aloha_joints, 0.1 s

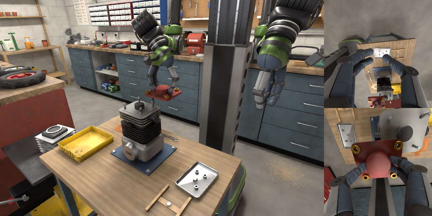R joints -18 11 105 38 -99 120, 493 -17 306, 0 0 -100, 0 -100 0, 49, tips 0 -33 145, 12 33 146, -12 32 146. L joints 18 9 115 18 -88 156, 537 334 349, 0 1 -100, 98 -20 0, 21, tips 0 19 145, 12 -19 146, -12 -18 147. Torso joints 795. Base. Camera 1027 395 549, -70 -56 -44, -61 79 -4
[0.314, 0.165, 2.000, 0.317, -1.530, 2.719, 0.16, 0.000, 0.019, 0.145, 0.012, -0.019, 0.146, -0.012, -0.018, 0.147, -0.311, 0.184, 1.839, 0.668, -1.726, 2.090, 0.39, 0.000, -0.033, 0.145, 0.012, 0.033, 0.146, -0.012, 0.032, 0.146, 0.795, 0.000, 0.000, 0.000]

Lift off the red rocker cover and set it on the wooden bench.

[0.315, 0.165, 2.000, 0.317, -1.530, 2.718, 0.17, 0.000, 0.019, 0.145, 0.012, -0.019, 0.146, -0.012, -0.019, 0.147, -0.435, 0.152, 1.872, 0.629, -1.658, 2.181, 0.27, 0.000, -0.020, 0.142, 0.012, 0.022, 0.144, -0.012, 0.022, 0.144, 0.795, 0.000, 0.000, 0.000]
